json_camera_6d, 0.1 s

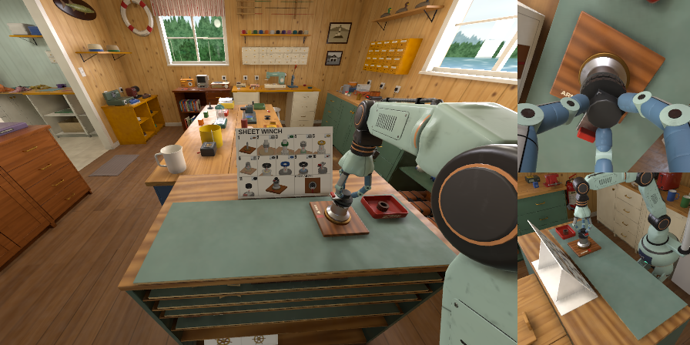R 293 63 580, 0 82 57, 2 57 -82, 34, tips 0 -25 146, 22 12 147, -22 13 147. Base. Head -2 34. Camera 523, 0 -82 -57
{"arm": {"position": [0.293, 0.063, 0.580], "rotation": [1.000, -0.013, 0.016, 0.020, 0.572, -0.820], "gripper": 0.034, "thumb": [0.000, -0.025, 0.146], "index": [0.022, 0.012, 0.147], "middle": [-0.022, 0.013, 0.147]}, "base": [0.000, 0.000, 0.000], "head": [-0.039, 0.602]}

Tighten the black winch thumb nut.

{"arm": {"position": [0.293, 0.063, 0.580], "rotation": [1.000, -0.013, 0.015, 0.020, 0.572, -0.820], "gripper": 0.040, "thumb": [0.000, -0.028, 0.146], "index": [0.025, 0.014, 0.147], "middle": [-0.025, 0.014, 0.147]}, "base": [0.000, 0.000, 0.000], "head": [-0.039, 0.602]}
